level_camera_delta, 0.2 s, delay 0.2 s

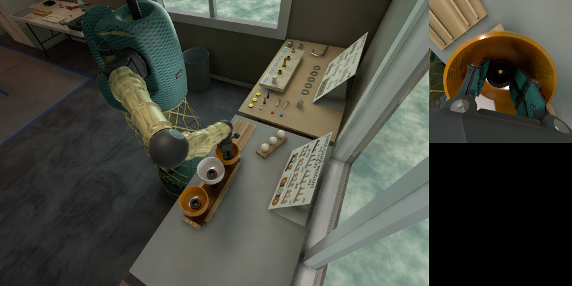R -26 1036 694, 1 100 -1, 20 -1 -98, 50. Base. Camera 1144, -8 80 60, 100 10 0

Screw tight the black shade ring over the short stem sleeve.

R500500501502601499491 B500500500
